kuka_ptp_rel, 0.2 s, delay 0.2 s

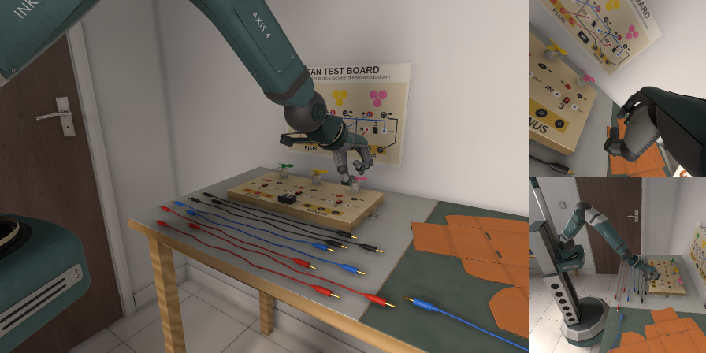R joints 38 38 102 -14 -9, 586 -398 129, 17 -25 -95, 83 -49 28, 10, tips 17 29 106, 18 65 108, 6 43 74. Torso joints 597. Base. Camera -124 -415 364, 90 30 -31, 31 -95 -3

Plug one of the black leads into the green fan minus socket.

PTP_REL {A1 2.04, A2 1.30, A3 -0.57, A4 3.76, A5 -6.30}
GRIP(10.0)
